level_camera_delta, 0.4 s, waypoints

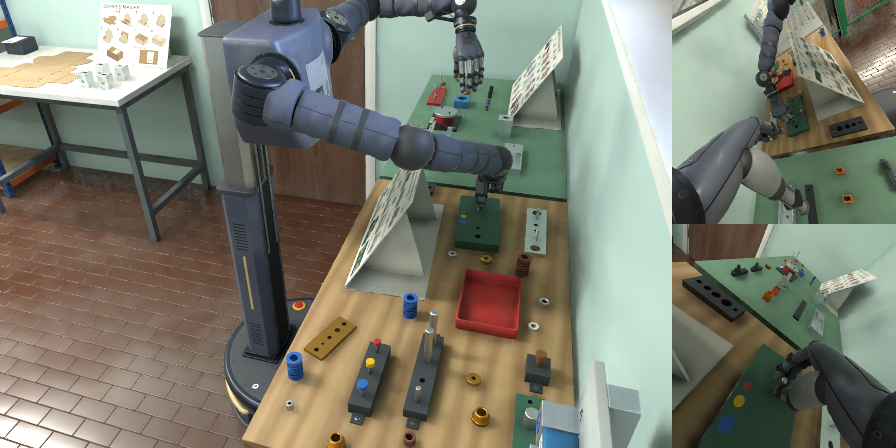R 373 821 1291, -1 100 6, 24 -5 97, 3, tips 15 38 124, 24 58 125, 6 53 125, -10 42 57, -22 41 52. L 347 579 1573, 0 100 0, -3 0 100, 96, tips 15 12 123, 21 -106 124, 4 -106 125, -13 -107 122, -28 -104 102. Base. Camera 1672, -2 56 83, 100 4 0

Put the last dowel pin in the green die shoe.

R500500500500500500516t500492500i500506500m500510500r500499504l500499504
